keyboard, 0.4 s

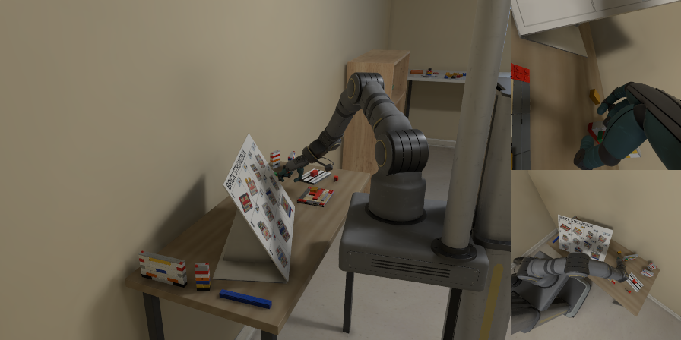R 104 613 1434, -24 93 28, -95 -17 -26, 23, tips 13 15 90, 14 64 92, 5 36 62. Base. Camera 654, -1 37 93, 100 3 0

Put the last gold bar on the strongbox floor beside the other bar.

> a72 s23 i17 q9 j1
